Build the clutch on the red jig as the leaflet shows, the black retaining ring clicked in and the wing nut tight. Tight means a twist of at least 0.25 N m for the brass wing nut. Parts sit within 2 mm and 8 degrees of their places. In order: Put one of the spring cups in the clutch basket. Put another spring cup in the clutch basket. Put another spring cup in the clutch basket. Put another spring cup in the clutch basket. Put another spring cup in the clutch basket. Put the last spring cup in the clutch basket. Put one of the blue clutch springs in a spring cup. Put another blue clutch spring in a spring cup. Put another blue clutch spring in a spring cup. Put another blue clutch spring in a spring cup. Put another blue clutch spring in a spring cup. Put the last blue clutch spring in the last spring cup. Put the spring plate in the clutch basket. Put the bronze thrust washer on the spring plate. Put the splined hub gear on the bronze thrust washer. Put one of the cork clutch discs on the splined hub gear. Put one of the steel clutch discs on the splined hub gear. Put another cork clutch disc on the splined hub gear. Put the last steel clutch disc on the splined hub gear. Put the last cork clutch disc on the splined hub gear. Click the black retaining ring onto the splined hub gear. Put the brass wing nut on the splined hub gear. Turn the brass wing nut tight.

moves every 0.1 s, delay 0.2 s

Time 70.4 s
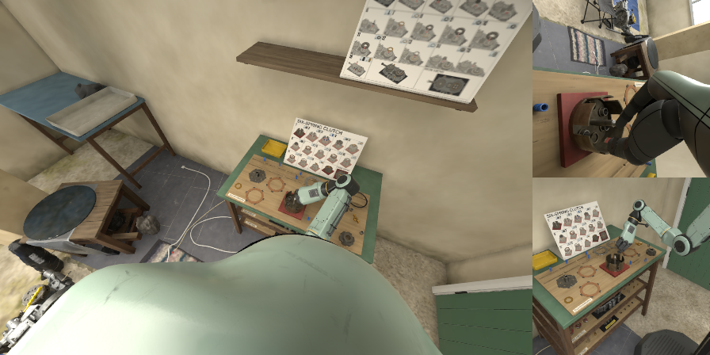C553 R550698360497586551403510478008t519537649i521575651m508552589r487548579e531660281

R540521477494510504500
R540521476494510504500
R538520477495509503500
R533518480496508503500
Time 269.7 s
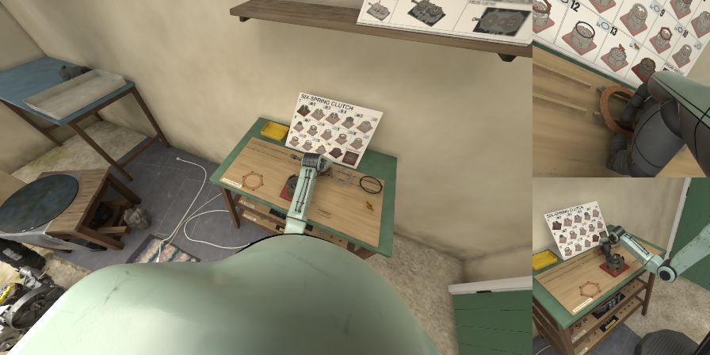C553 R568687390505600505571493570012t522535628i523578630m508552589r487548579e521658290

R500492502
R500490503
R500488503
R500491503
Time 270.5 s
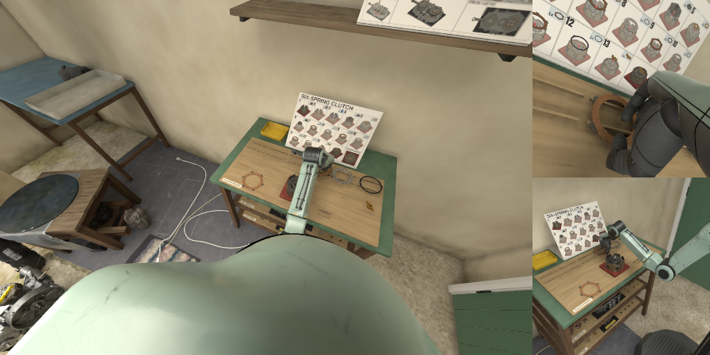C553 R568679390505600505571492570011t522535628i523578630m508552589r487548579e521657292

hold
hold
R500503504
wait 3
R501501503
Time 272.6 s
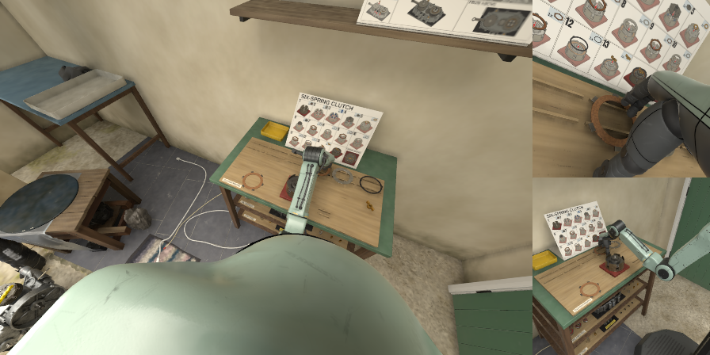C553 R568679391505600505571493570109t522492649i527624649m508615650r487548579e521657293

Ri501504499
hold
hold
hold
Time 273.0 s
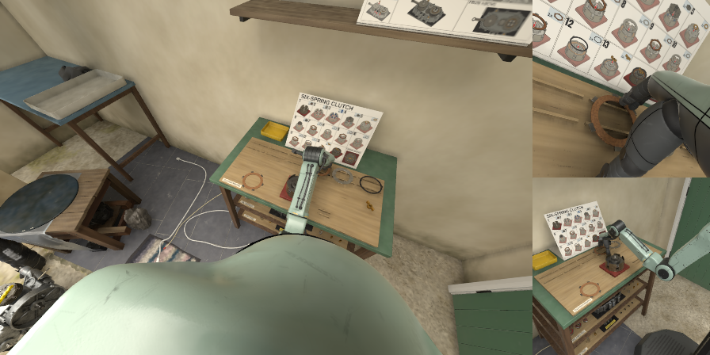C553 R568679391505600505571493570115t520487647i531621650m508626650r487548579e521657293

R503499507499496500500
R507497510498491500500
R509497512497489500500
R509499512497487500500
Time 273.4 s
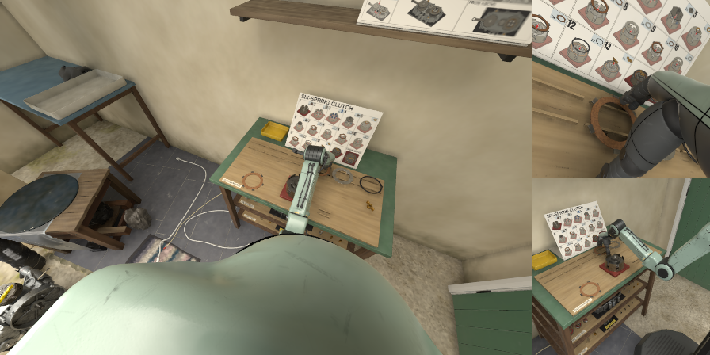C553 R568678391505600505569493572115t519487647i531624650m508626650r487548579e522657294

R509500513498486500500
R509503512498487500500
R509505512498488499500
R509507511498489499500
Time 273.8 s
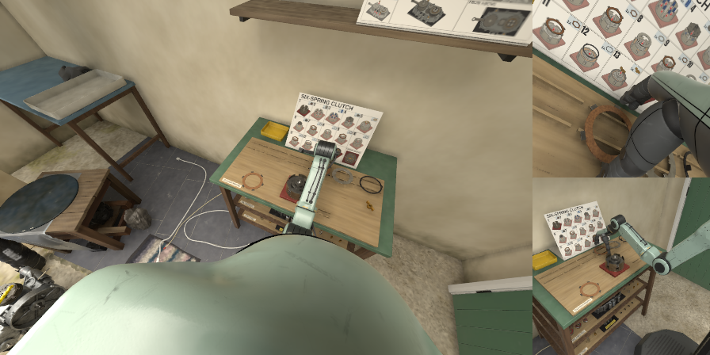C553 R573676396505600501552497586115t519487647i531624650m508626650r487548579e527654298

R505506508
R502504504500499500500
hold
hold
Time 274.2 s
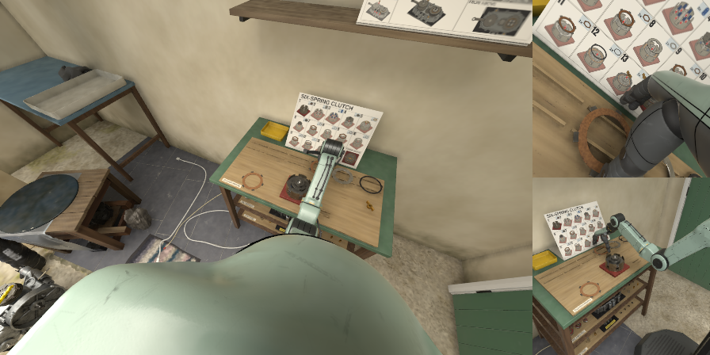C553 R575678398505600499540498591115t519487647i531624650m508626650r487548579e530651301

hold
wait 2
R500508503
R500513503
R500515503
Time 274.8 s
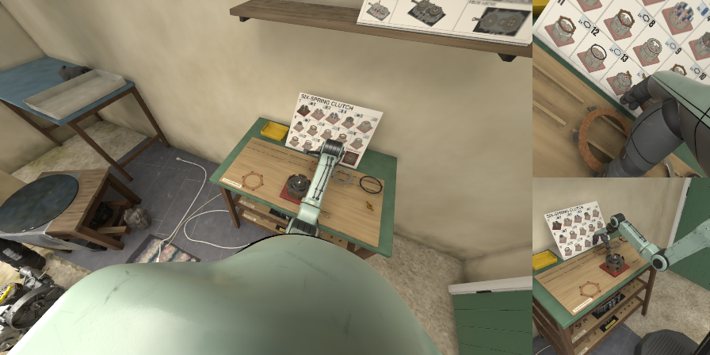C553 R575678398506600500541498591115t519487647i531624650m508626650r487548579e530651301

R501513503
R501511503
R501509503
hold
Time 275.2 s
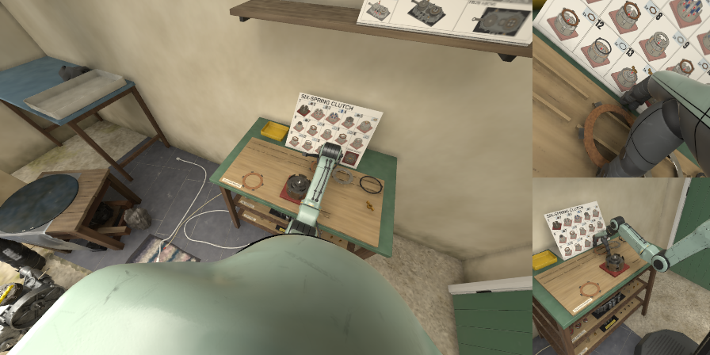C553 R575683398505600499541498591115t519487647i531624650m508626650r487548579e530652300

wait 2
Ri500501500
hold
Rt500505502m500496500
Rm500495500
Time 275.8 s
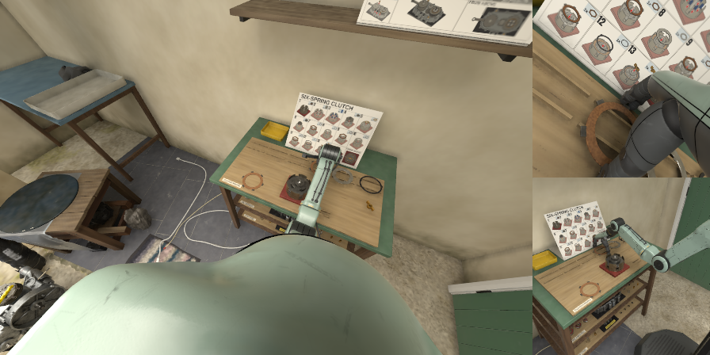C553 R575684398505600500541498591115t519487647i531625649m508626650r487548579e530652300

Ri500499500m500495500
Rt500506501i500495501m500499500
Rt500509502i499494502m500499501r500500497
Rr500500496
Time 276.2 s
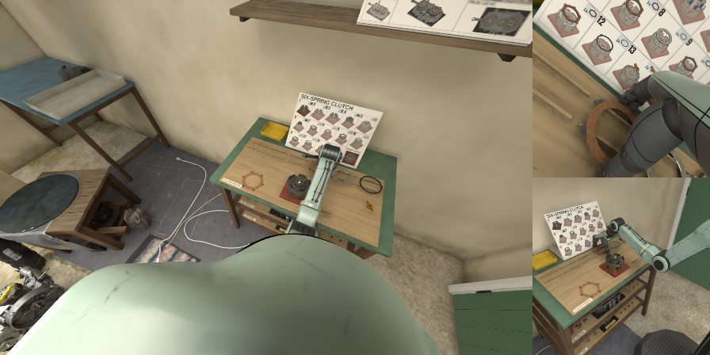C553 R575684398505600500541498591115t519488648i531626649m508623650r487548579e530652300

Rm500498500
Rt501507502r500500497
Rr500500497
hold
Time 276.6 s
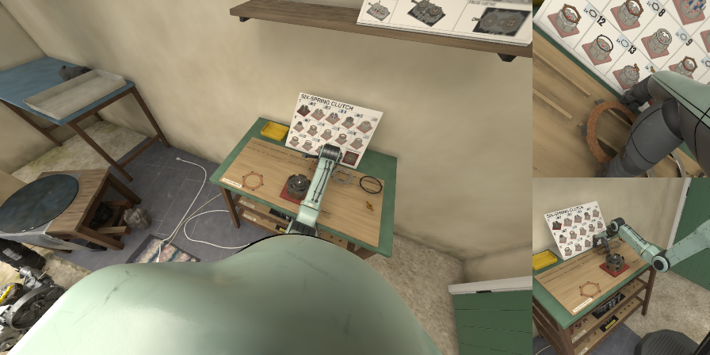C553 R575684398505600500541498591115t519490648i531625649m508623650r487548576e530652300

Rr500501498
hold
hold
R499499502
R497494500t500507502r500501499
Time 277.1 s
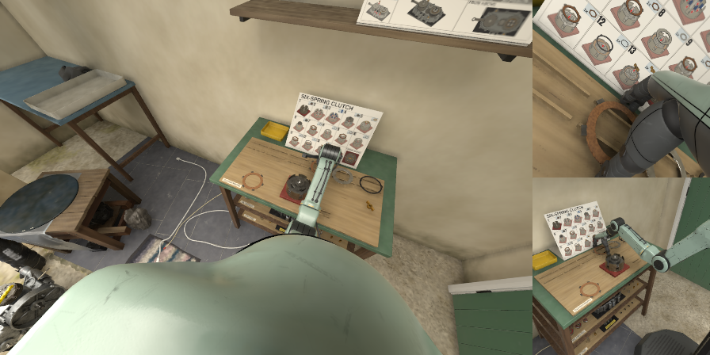C553 R575684398505600500541498591115t519490648i531625649m508622650r487549572e530652300

R495488498500498500500
R493484495500497500500
R489482491500496500500
R485480487499494500500
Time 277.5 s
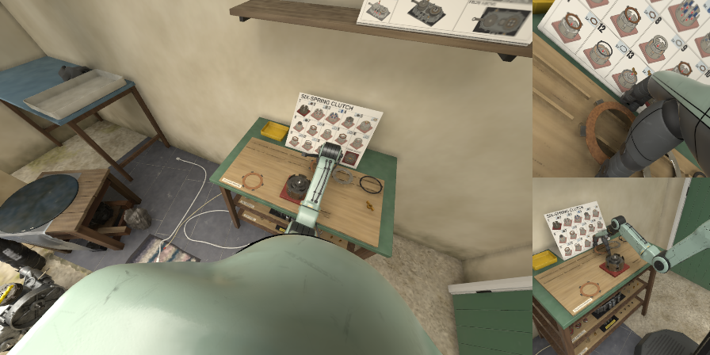C553 R573679397506600500539498592115t519490648i531625649m508622650r487550571e529653299

R482477483499492500500
R479474480499491501500
R474476475499489501500
R470479472499486500500i500497501
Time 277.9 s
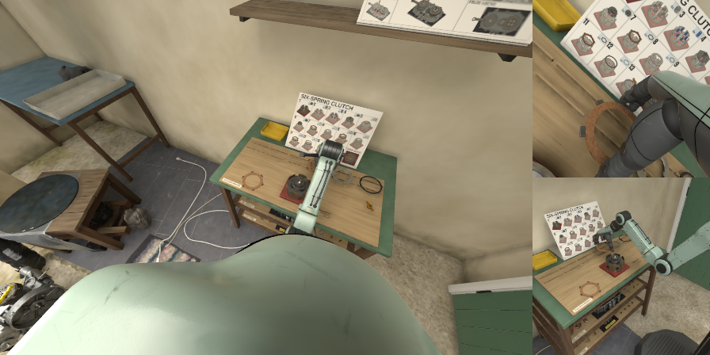C553 R566669389506600501529497596114t519490648i531625649m508622650r487550571e528655295

R466484468499484500500t500502500
R466490468499485501500t500496499i500502499m500498500r500498509
R479497481498491501500t500498498i500498499m500495500
Rt500500499i500499499m500495500
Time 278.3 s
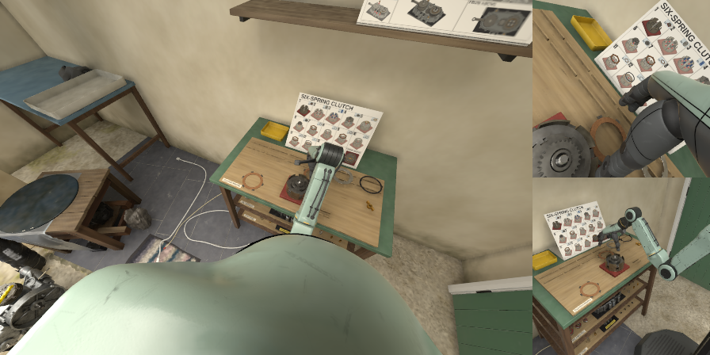C553 R552659375507600503509497600104t520497650i531620651m508621650r487550572e524658289

Ri501501498
R500503502500500500500 B500500500
R499502501t500497500i500503498m500503500
R502503504500495500500t500493499i500506499m500507500
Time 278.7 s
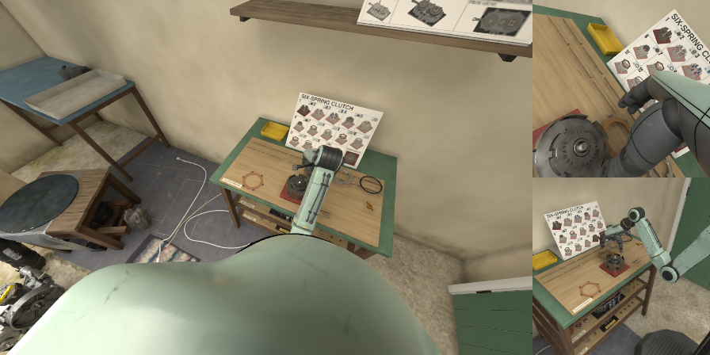C553 R549659372506600502504498600101t520496649i530616652m508616650r487548580e523660286

R508505510500489501500t500491498m500509500
R512508513499485501500t500494499i500504500
R512509513499483502500i500503500
R511510512500483502500
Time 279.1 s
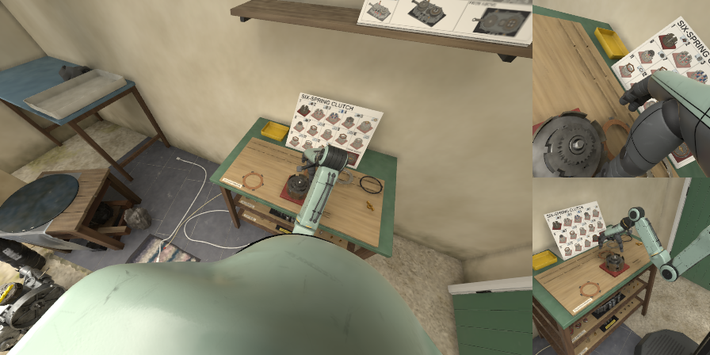C553 R551660374506600503492498600115t519489648i531623650m508624650r487548580e525659287

R510510511500483501500
R510511511500484501500
R510513511499484502500
R511515512499483502500
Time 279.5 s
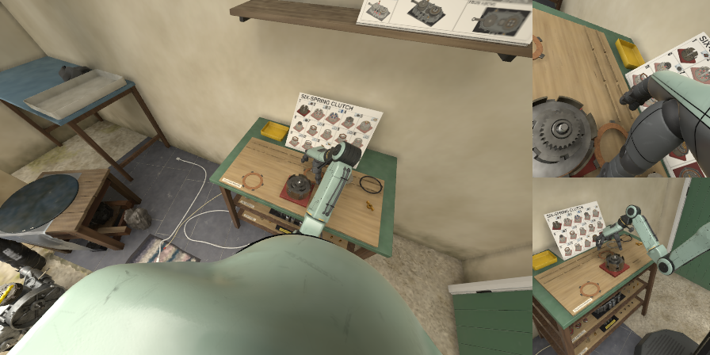C553 R555664378503600503466498594115t519487647i531623650m508625650r487548580e531656292

R511516512500483501500
R511517512500484501500
R511519513499484501500
R511519513499485501500
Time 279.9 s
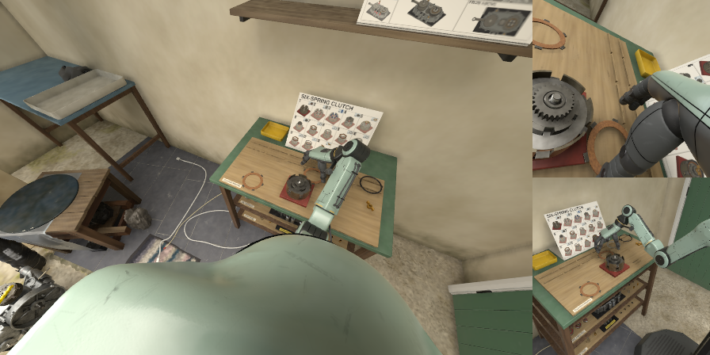C553 R559670381500600502442499582115t519487647i531623650m508625650r487548580e538651298

R510518512499488501500
R507513509500493500500
hold
R501502503
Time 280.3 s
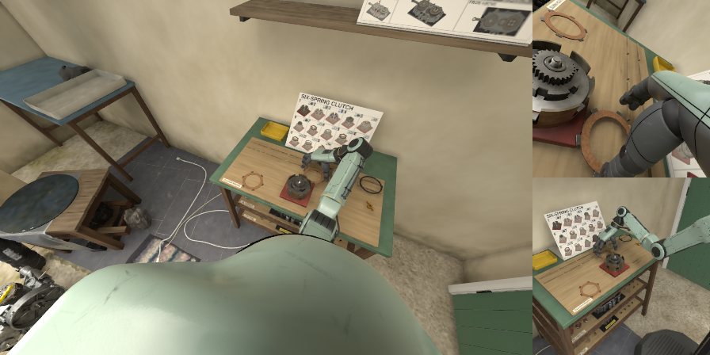C553 R563677385499600500426499568115t519487647i531623650m508625650r487548580e544644305

hold
hold
R501506504
R501512504499500500500
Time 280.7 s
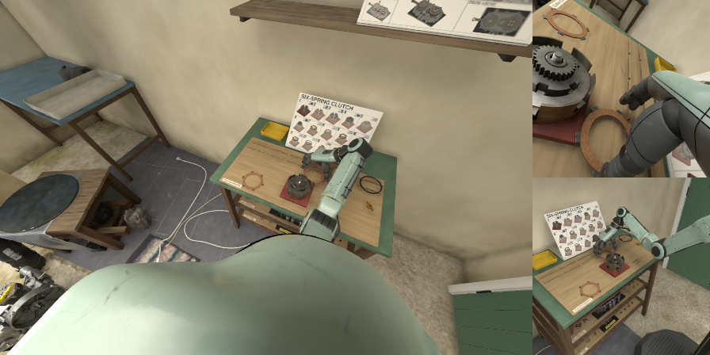C553 R564677385499600501426499567115t519487647i531623650m508625650r487548580e544643305

R501514503
R501513503
R502511504
R502510504
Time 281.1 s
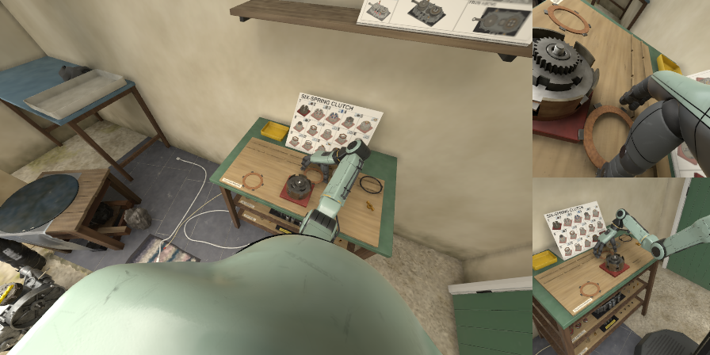C553 R564681385499600500426499567115t519487647i531623650m508625650r487548580e544644305

hold
Ri500502499
R501504504
Ri500502499
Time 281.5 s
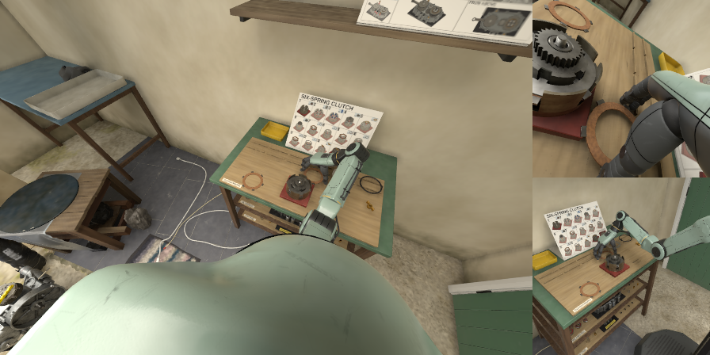C553 R564684386499600500426499567115t519486647i531624650m508625650r487548580e544644305

Rt501502501i500503499
hold
Ri500504499
Rt500503501
Ri500501500m500498500
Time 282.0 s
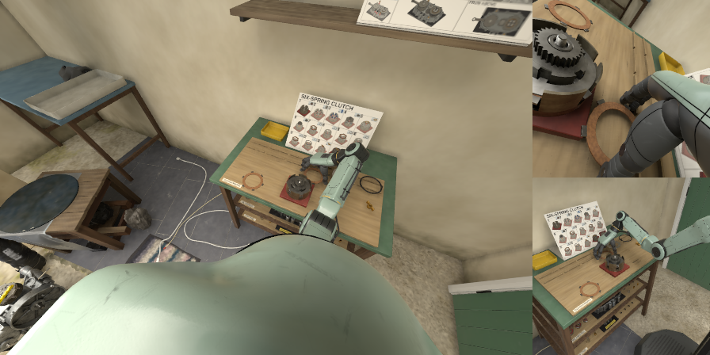C553 R564684386499600500426499567115t520486647i531625649m508625650r487548580e544644305

Ri500499500m500495500
Ri500498501m500495500
Rt500503501m500499500
Rt500508502i500499500r500500497
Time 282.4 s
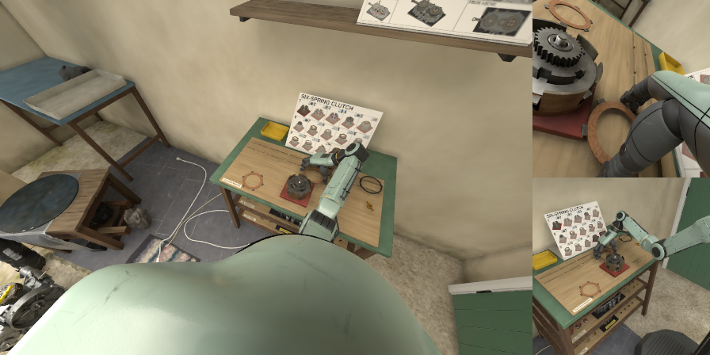C553 R564684386499600500426499567115t520487647i531625649m508623650r487548580e544644305

Rr500500496
Ri499497501m500498501
Rt500506502i499494502m501494501r500500496
hold
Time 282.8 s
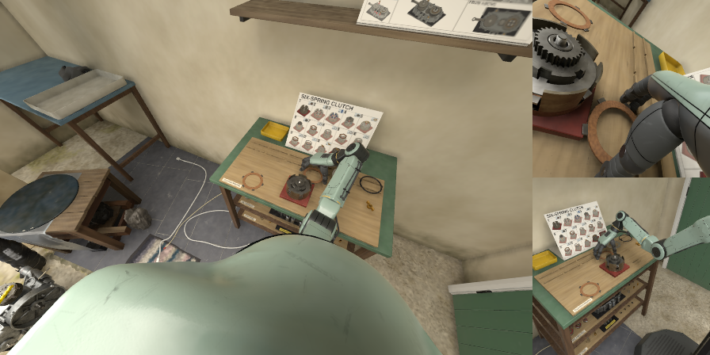C553 R564684386499600500426499567115t520490648i531626649m508624650r487548577e544644305

Rm501496500r500500497
Rt500507502r500501498
hold
hold
Rr500501499
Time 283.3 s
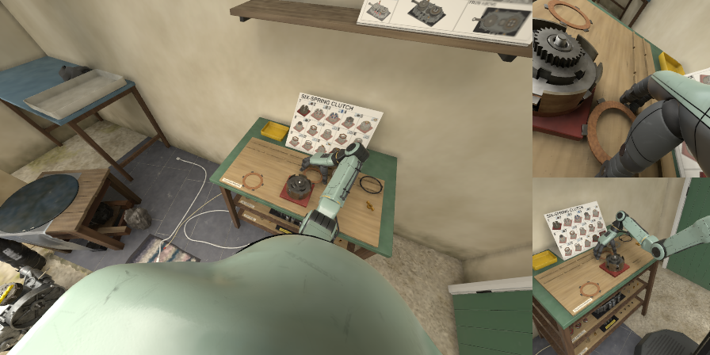C553 R564684386499600500426499567115t519489648i532625649m508621650r487549572e544644305

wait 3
R501498503
R501492503
R501486503500501500500
R500481502i498496501m501498500
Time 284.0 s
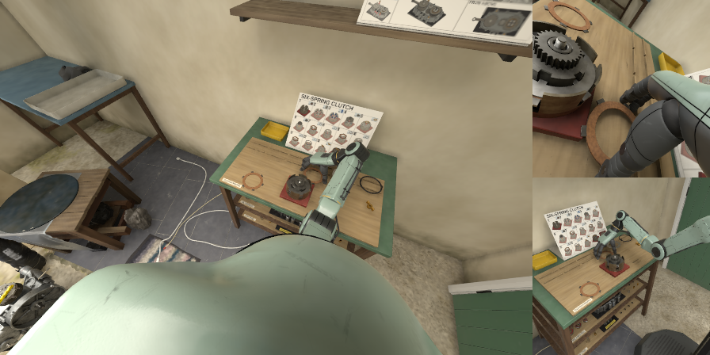C553 R564683385499600500426500567115t519489648i532625649m508621650r487550571e544644305

R498476501500502501500t500502500i500499500m500499500
R497473500500503501500i500499500m500499500
R495479498500505500500t500497499i501501499m500498500r500498508
R496492499t500500499i500497500m500497500
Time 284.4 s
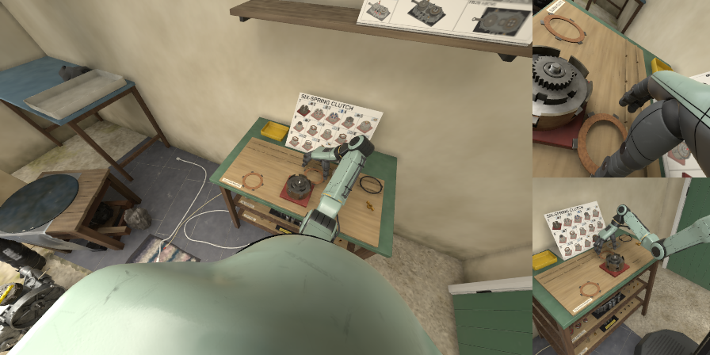C553 R563674385499600500427499569104t520496650i530620651m509619650r487550571e544644305

R499501502
Rt500501500i500499500m500499500
R500503502500500500500t500497500m500502500
R501506502500499500500t500494500i500505500m500506500
